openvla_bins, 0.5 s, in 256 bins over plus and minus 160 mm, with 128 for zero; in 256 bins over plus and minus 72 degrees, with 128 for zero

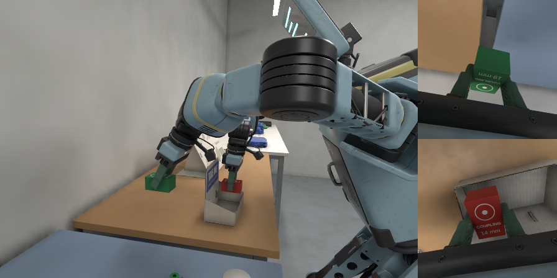R 83 169 893, -12 97 19, -28 16 -95, 43. L -131 112 657, -47 84 28, -28 15 -95, 43. Base. Camera 407, 2 -98 -17

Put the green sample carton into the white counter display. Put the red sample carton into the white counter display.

123 168 135 128 128 128 89 128 128 128 128 128 128 90 128 128 128
